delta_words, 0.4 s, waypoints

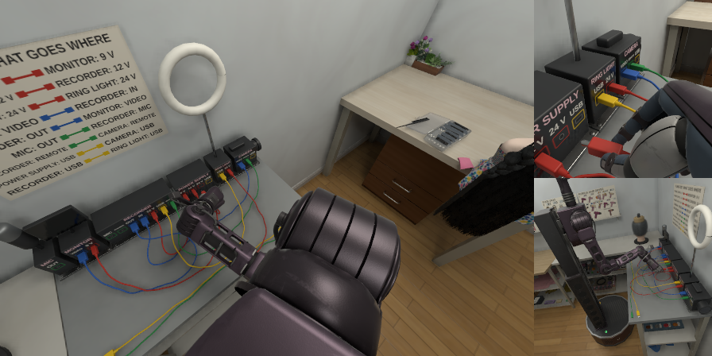R -206 606 395, -45 77 46, 69 -2 72, 3, tips 14 28 104, 13 48 106, 5 38 53, -8 37 47, -18 35 43. Base. Head -59 52. Camera 701, 0 79 61, 100 0 0

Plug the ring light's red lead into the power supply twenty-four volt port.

R left 15 down 36 away 35 cw 9 close 3t501512496i502487495m500500500r500500500l500500500 B500500500
